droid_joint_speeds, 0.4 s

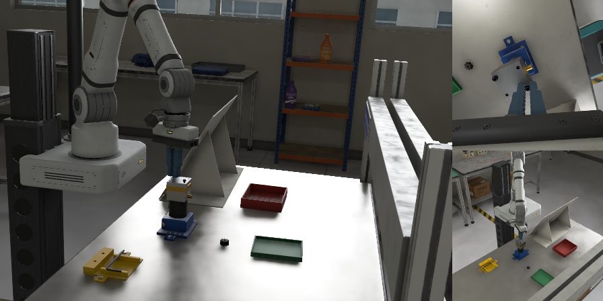R joints 40 19 118 0 43 -109, 403 -285 948, 0 -1 -100, -94 34 -1, 7. Torso joints 479. Base. Camera 761 -1538 1349, -17 95 -25, 98 19 5

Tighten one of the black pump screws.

[0.00, 0.00, 0.00, -0.01, 0.00, 1.95, 1.00, 0.000, 0.000, 0.000, 0.000]
